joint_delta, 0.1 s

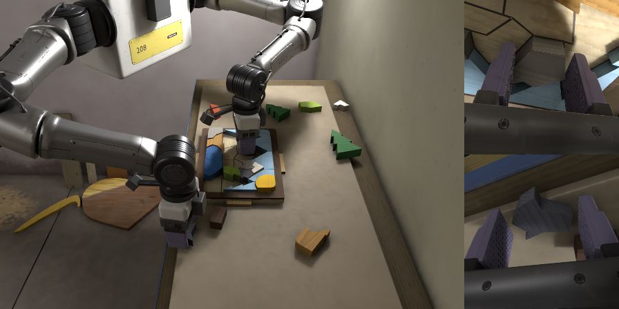R joints 94 61 -110 101 -92 73 13, 505 -375 41, 0 0 -100, -44 90 0, 66. L joints 86 8 -99 97 85 -80 -45, 444 -68 49, 0 -1 -100, -70 72 0, 49. Torso joints 408. Base. Camera 915 -758 653, -47 64 -61, 80 60 0

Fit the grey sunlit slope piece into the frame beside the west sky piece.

R500500500500500500500483 L499501501500501501499515 B500500500
